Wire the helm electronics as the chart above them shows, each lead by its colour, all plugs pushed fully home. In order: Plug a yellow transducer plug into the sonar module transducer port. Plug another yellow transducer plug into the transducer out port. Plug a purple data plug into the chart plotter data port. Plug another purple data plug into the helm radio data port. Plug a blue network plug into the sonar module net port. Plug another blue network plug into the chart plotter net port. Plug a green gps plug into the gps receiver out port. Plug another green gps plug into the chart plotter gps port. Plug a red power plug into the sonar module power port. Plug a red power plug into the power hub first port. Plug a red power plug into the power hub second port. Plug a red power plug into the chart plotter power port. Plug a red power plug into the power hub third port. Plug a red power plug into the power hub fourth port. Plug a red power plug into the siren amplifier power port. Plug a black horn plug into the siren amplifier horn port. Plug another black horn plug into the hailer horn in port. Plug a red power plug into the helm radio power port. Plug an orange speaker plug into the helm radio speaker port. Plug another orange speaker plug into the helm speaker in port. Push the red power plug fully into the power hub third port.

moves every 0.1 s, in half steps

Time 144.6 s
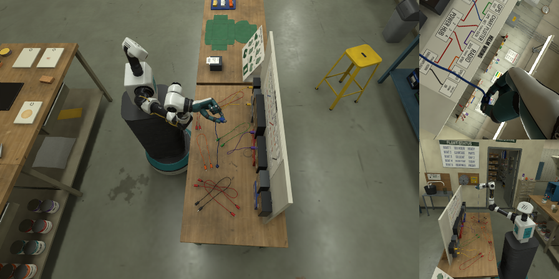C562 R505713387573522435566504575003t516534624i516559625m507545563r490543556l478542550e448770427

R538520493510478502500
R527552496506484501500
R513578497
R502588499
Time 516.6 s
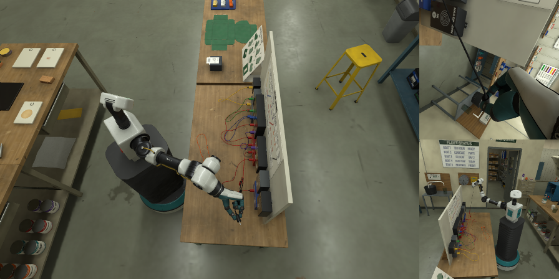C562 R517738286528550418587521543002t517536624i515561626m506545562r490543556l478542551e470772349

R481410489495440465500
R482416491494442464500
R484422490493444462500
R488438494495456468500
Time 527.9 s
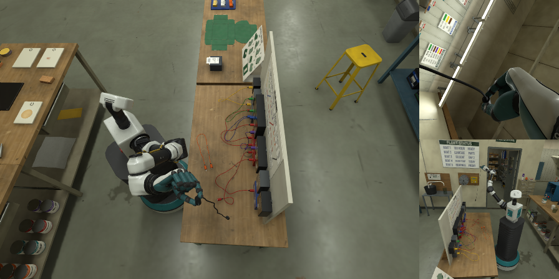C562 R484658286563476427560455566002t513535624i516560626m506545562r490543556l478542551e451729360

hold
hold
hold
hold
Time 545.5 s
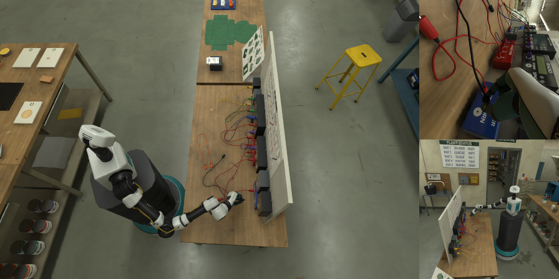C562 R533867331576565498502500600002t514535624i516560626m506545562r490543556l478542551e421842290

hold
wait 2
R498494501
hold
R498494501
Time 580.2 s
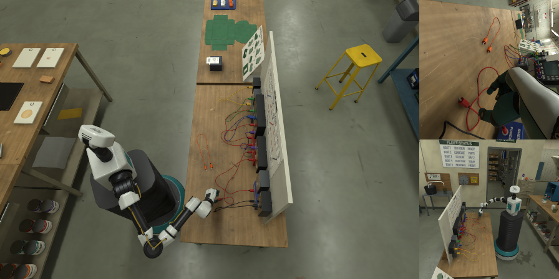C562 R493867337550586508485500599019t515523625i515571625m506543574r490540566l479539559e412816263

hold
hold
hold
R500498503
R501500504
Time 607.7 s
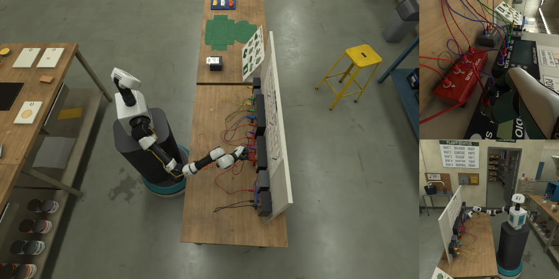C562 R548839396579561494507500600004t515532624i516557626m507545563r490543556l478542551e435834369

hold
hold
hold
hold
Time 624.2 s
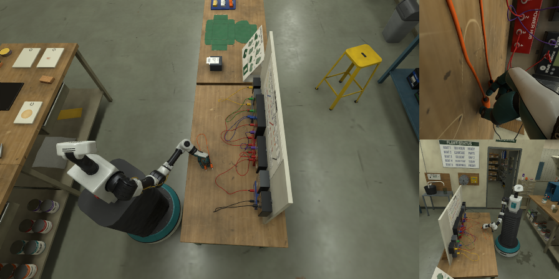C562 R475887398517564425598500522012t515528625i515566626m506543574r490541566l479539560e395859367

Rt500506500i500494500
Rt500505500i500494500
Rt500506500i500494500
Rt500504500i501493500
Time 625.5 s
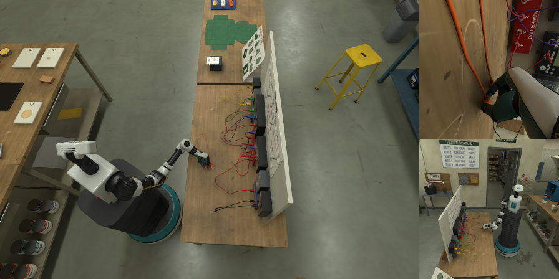C562 R475887398517564425598500522002t515535624i516559625m506544567r491540559l479539554e395859367

R497486500t505534483m500500497r500501497l500501498
R497470500
R507450502501492502500m500500497l500501498
R518434506502482506500r499501499
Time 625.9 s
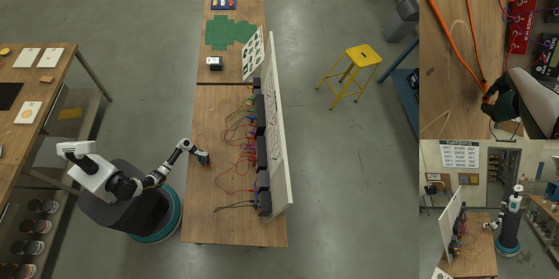C562 R476881399519565426597501525002t515535624i516560625m506544564r491541557l479540552e395859367

R536420510503466510500
R554410513504452515500
R567406516505440516500m500501499r500501499l500501499
R569402516505434516500
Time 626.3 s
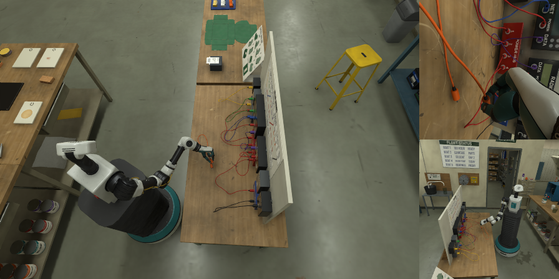C562 R488864402535570438582509556002t515535624i516560625m506545563r490542556l478541551e402857365

R567402516506432513500
R567400516506432511500
R562404514503432507500
R558408512502432506500
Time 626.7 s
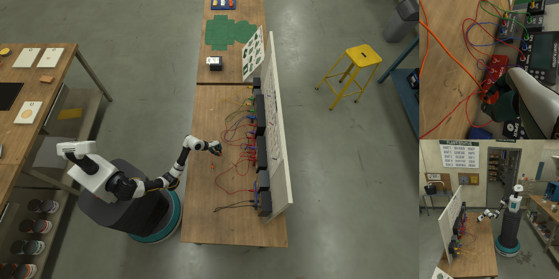C562 R503846406554574461547512587002t515535624i516560625m506545563r490543556l478542550e419851360

R546424509504444505500
R533442507503458503500
R517466505503476503500
R506484501501490502500
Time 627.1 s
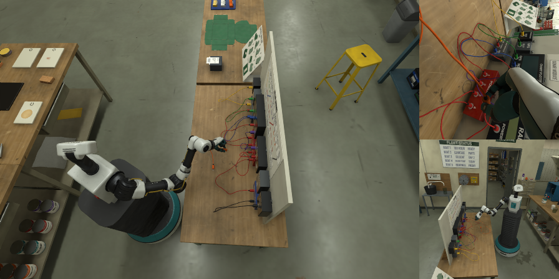C562 R509836408561576477523512597002t515535624i516560625m506545563r490543556l478542550e432843354

hold
hold
R497496500
hold
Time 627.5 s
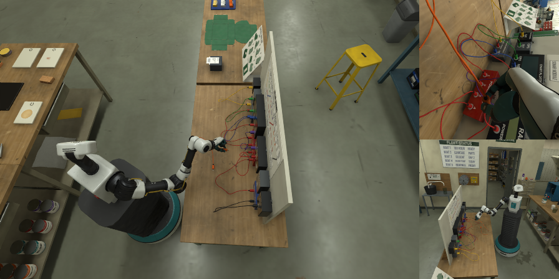C562 R509836408561576477523512597002t515535624i516560625m506545563r490543556l478542550e432843353

B500500492
B500499475
B500498457
B499497448
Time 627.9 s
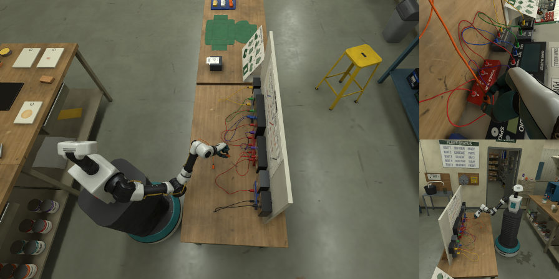C562 R514836393559576472531512594002t515535624i516560625m506545563r490543556l478542550e432843347

B499498450
B499498462
B500499481
hold
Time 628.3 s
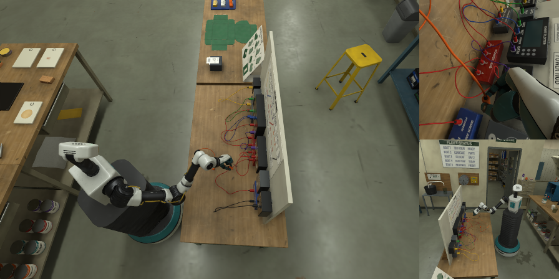C562 R517836376556576467539511591002t515535624i516560625m506545563r490543556l478542550e432843336

hold
hold
hold
hold
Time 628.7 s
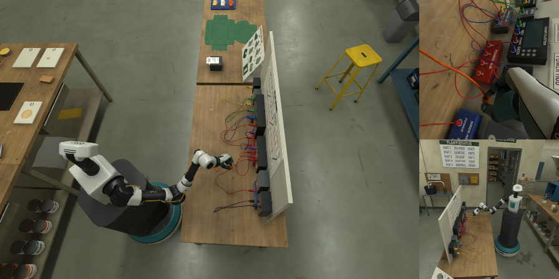C562 R517836377556576467539511591002t515535624i516560625m506545563r490543556l478542550e432843336

R497496500
hold
R514490504501490494500
R539482504504476486500
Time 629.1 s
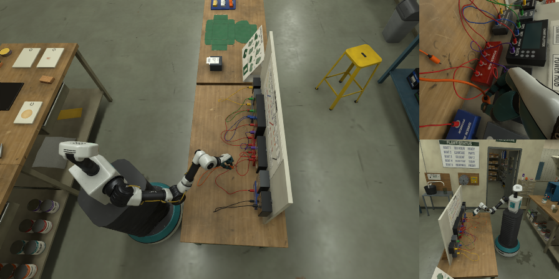C562 R518836377557575468537511592002t515535624i516560625m506545563r490543556l478542550e432843335

R562476504507462479500
R574474502510456477500
R565476501510462477500
R547480501509472482500
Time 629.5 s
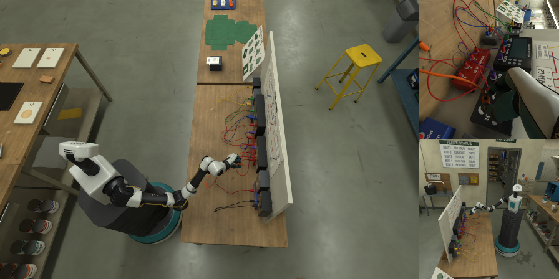C562 R534831379574566491511502599002t515535624i516560625m506545563r490543556l478542550e438837326

R524486501504484489500
hold
R498494501500498497500
hold
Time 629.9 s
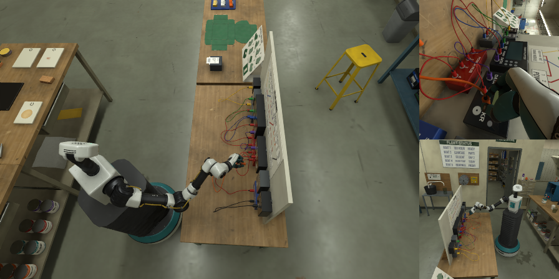C562 R536830379577564495506500600002t515535624i516560625m506545563r490543556l478542550e439835324

hold
hold
hold
R514514502
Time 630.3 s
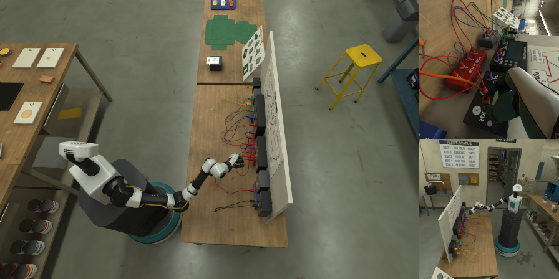C562 R537830379577564495506500600002t515535624i516560625m506545563r490543556l478542550e439835323

R531532501500498500500
R544542501
R544536498
R533526499502500499500
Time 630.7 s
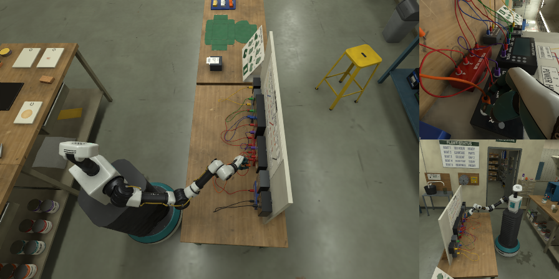C562 R546839379577564496505500600002t515535624i516560625m506545563r490543556l478542550e441833327

R520512499
R507500499
R500496500500500500500
hold
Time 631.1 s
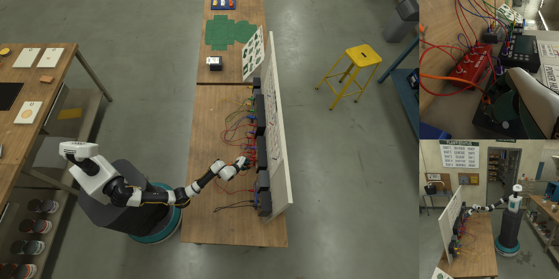C562 R548840379577564496505500600002t515535624i516560625m506545563r490543556l478542550e441832329

hold
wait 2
R500496500
R506494501498500501500
R510494500500500503500
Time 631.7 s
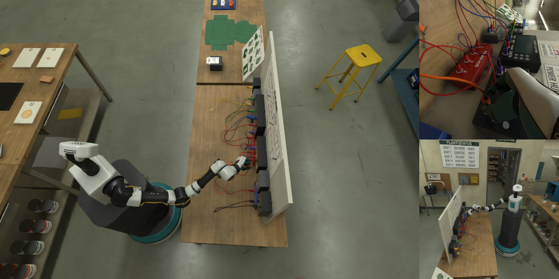C562 R548840379577564496505500600002t515535624i516560625m506545563r490543556l478542550e442831329

R508494501
R506496498
R504494499
R504496499
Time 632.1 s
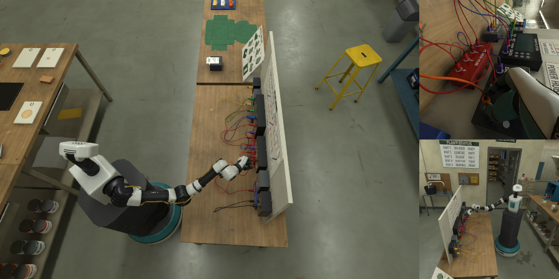C562 R550840379576565496505500600002t515535624i516560625m506545563r490543556l478542550e443829331

R504496499
R506496501
R506496501
R506496501
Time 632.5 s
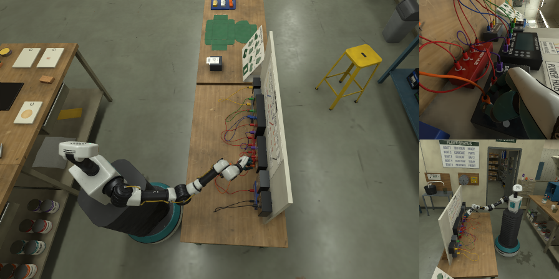C562 R552840379576565496505500600002t516535624i516560625m506545563r490543556l478542550e444828332

R507496499
R496498498t502533484i507465481
hold
hold
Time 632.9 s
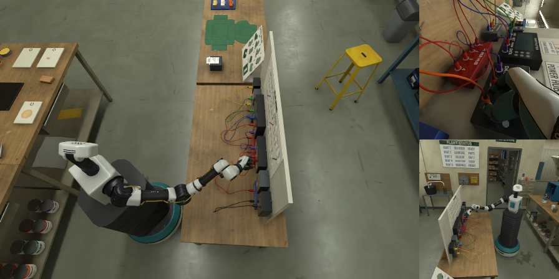C562 R552840379576565496505500600002t517535624i516560625m506545563r490543556l478542550e443828332

hold
hold
hold
R492496499
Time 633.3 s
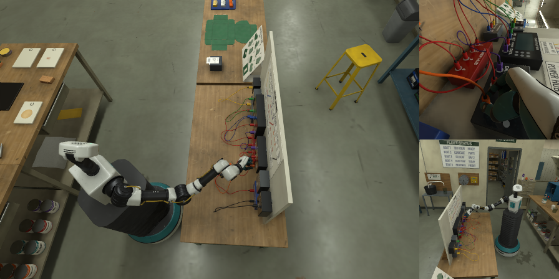C562 R552840379576565496505500600002t517535624i516560625m506545563r490543556l478542550e443828332

R486496498
R484496500
R487496500
hold
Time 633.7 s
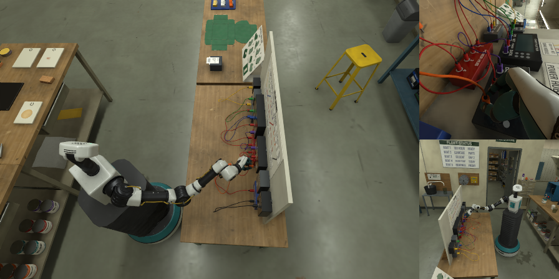C562 R550840379576565496505500600002t516535624i516560625m506545563r490543556l478542550e443830330

R493494501
R496494501
hold
hold
hold
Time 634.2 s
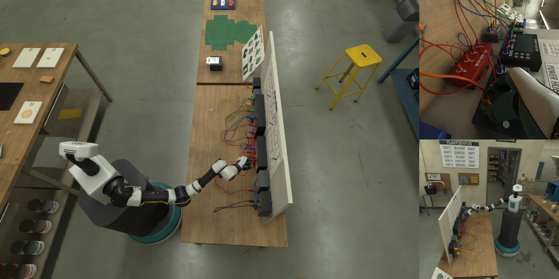C562 R549840379576565496505500600002t516535624i516560625m506545563r490543556l478542550e442830330

R498496501498496501500
R501496502500490503500
R503494500500490503500t501532484i507465480
R502496499
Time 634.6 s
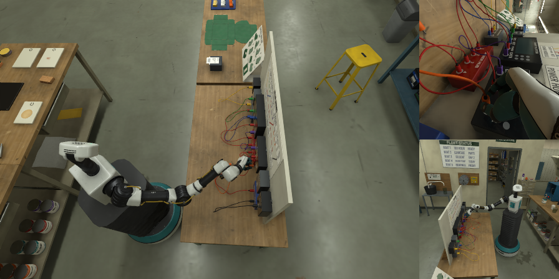C562 R550840379575566500500500600002t516535624i516560625m506545563r490543556l478542550e444828331

R503496500
R504496499
R506494498
R497496500
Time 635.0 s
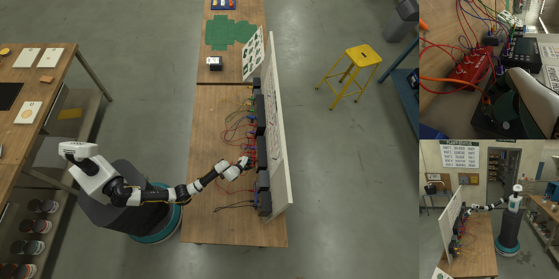C562 R551840379575566500500500600003t514534624i516559625m506545563r490543556l478542550e444827331

hold
Rt505534484
R497496500
hold
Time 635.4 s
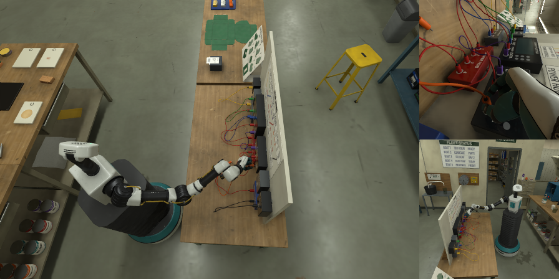C562 R550840379575566500500500600003t512534624i516559625m506545563r490543556l478542550e444827331

hold
R494494499
R492494499
R490496500t508534484i507466481
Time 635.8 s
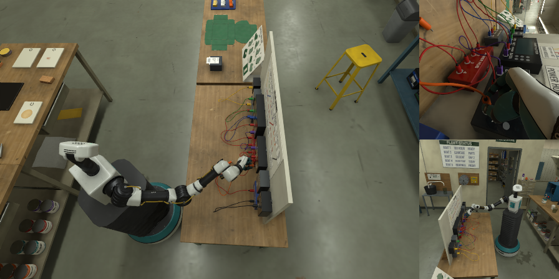C562 R550840379575566500500500600003t512534624i516559625m506545563r490543556l478542550e444828331

R490496500
hold
hold
hold
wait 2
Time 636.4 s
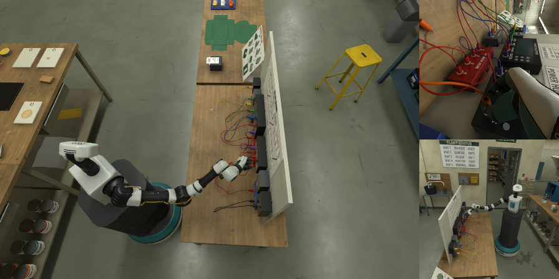C562 R549840379575566500500500600003t513534624i516559625m506545563r490543556l478542550e443829330

R497496500500510500500
R497496500500518500500
R495496504502520499500
R497496503500516497500
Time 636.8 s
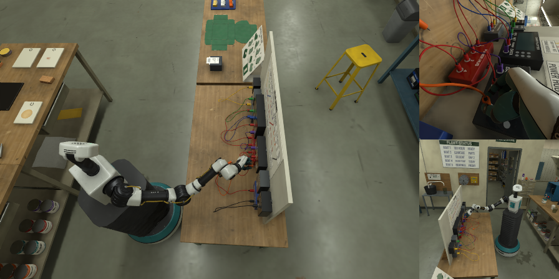C562 R549840379575566494507500600003t513534624i516559625m506545563r490543556l478542550e442830332

R497496503499510498500
hold
R497494500
hold
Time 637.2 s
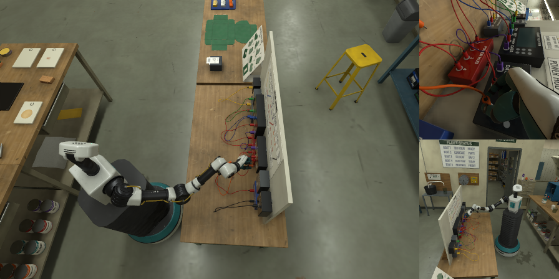C562 R549840379575566490513501599003t513534624i516559625m506545563r490543556l478542550e442831334

Rt508534484i507467482
hold
R497494497
R499494496502500499500
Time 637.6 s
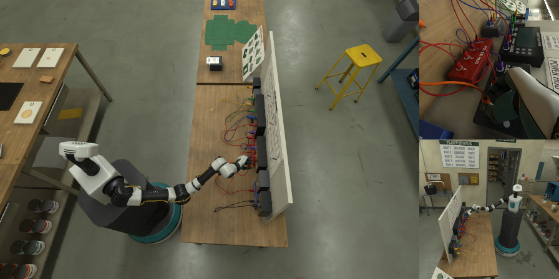C562 R550840379575566490513500599003t516534624i516559625m506545563r490543556l478542550e442831333

R501496494
R502496496
R504496499
R504494502
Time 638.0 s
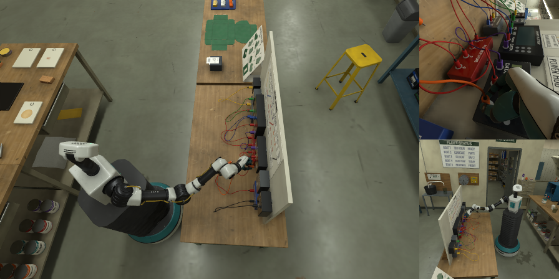C562 R551840379575566490513500599003t518534624i516558625m506545563r490543556l478542550e442830333

R503496500
R504496499
R507498497
R497496500t500534484
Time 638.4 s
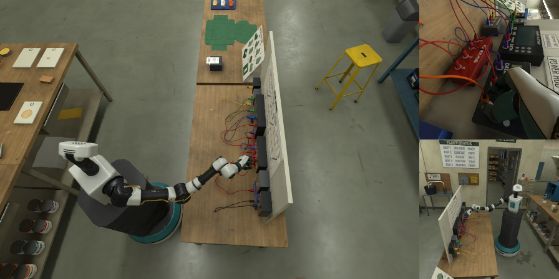C562 R551840379575566490513500599003t520534624i516559625m506545563r490543556l478542550e443829334

R496496498
R497498497
hold
hold
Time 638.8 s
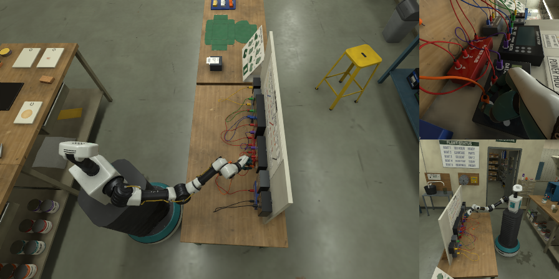C562 R551840379575566490513500599003t519534624i516559625m506545563r490543556l478542550e442830334

hold
hold
R495496497t498534484i507466481
R490496498
R489496499
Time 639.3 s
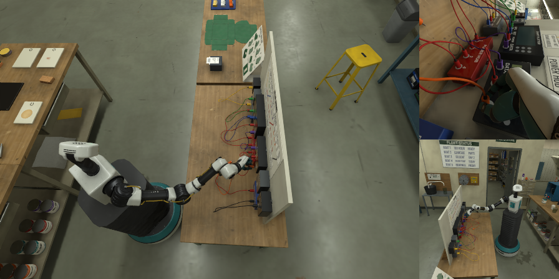C562 R551840378575566490513500599003t517534624i516559625m506545563r490543556l478542550e442830333

hold
R493496501
Rt507534484
hold
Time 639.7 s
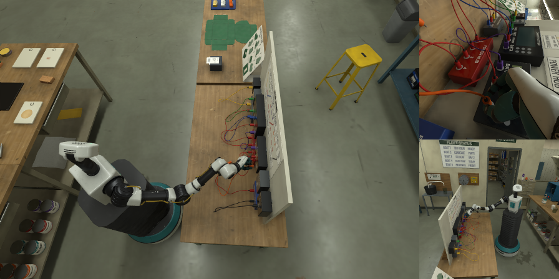C562 R550840379575566490513500599002t510535624i516559625m506545563r490543556l478542550e442831332

hold
hold
hold
Rt510534484
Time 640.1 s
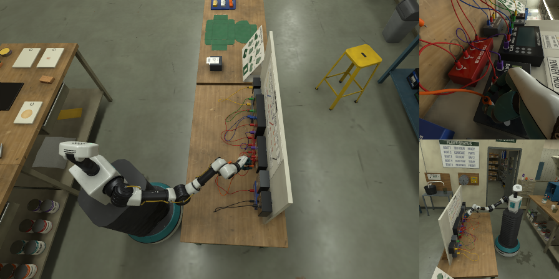C562 R550840379575566490513500599002t511534624i516559625m506545563r490543556l478542550e442831332

R497498505499506496500
R496500508499508496500
R496500508
R501496502499502498500t511534484
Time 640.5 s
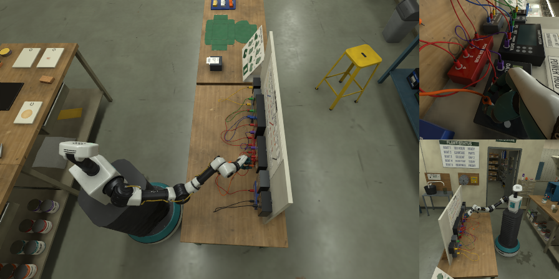C562 R550841380576564487517500599002t511534624i516559625m506545563r490543556l478542550e441832334

R504496499
R504496499
R504494499
R506496498
